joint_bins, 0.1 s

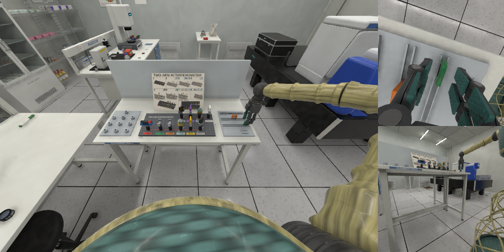R joints 118 61 43 94 -77 -68 121, 747 -507 932, 0 0 -100, -99 10 0, 41. Torso joints 688. Base. Camera 131 -11 1538, 70 -8 -71, -12 -99 0

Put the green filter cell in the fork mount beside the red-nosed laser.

127 128 127 128 128 130 128 93 128 128 128 128
